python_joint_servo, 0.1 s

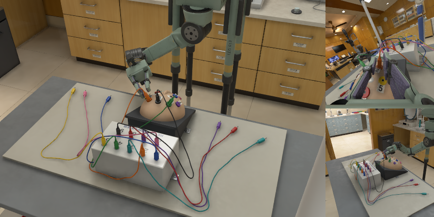R joints 97 51 -78 137 -103 33 17, 714 -42 167, 84 54 4, 50 -76 -42, 18. Torso joints 617. Base. Camera 1649 409 896, -73 -30 -62, -37 93 -2
arm.servo_j([1.700, 0.887, -1.358, 2.383, -1.806, 0.575, 0.300])
arm.gripper.move(0.018)
torso.move(0.617)
base.move(0.000, 0.000, 0.000)

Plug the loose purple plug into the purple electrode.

arm.servo_j([1.744, 0.944, -1.323, 2.405, -1.736, 0.596, 0.318])
